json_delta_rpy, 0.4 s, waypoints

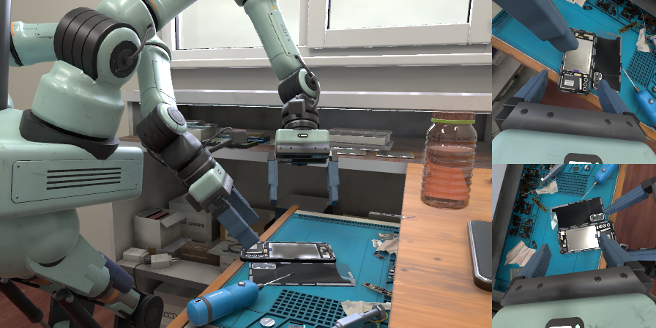R 67 -488 98, -53 -21 -82, -37 93 0, 94. L 10 -408 48, 24 -60 -76, -93 -37 0, 94. Camera -588 -654 290, 90 38 -20, 39 -92 1

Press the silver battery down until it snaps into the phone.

{"right": {"position": {"x": 15.2, "y": -2.3, "z": 25.6}, "rotation": {"roll": 0.0, "pitch": 0.1, "yaw": -0.1}}, "left": {"position": {"x": 26.9, "y": 13.0, "z": 35.8}, "rotation": {"roll": 0.1, "pitch": -0.1, "yaw": -0.1}}}
